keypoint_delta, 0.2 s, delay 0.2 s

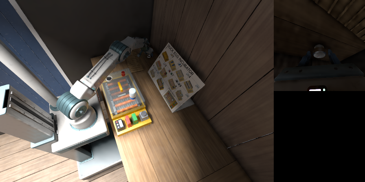R 115 849 983, 31 87 39, -79 0 61, 59. Base. Camera 881, 0 83 55, 100 0 0

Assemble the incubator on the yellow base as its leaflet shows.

R499500500480500516521500484 B500500500
